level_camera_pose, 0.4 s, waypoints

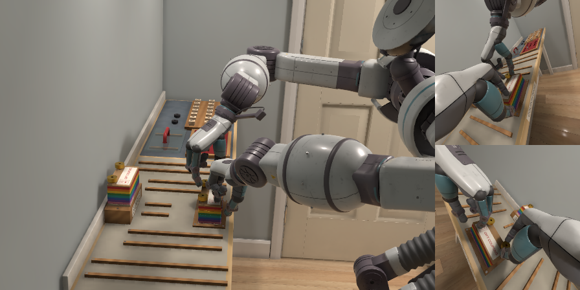R -8 599 1353, 1 100 -4, -85 -2 -53, 9, tips 25 37 154, 23 77 155, 9 55 87. L 40 613 1238, -12 96 26, 52 28 -81, 17, tips 22 -32 153, 23 -84 154, 9 -54 93. Base. Camera 681, 2 35 94, 100 -4 0
R498650588501600496415498447009t500500500i500500500m500500500 L510653559488596526552528419017t500500500i500500500m500500500 B500500500

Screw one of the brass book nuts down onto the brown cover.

R498650588501600496415499447014t489498500i509502500 L510654559489596526552528419017i499501501m499500499
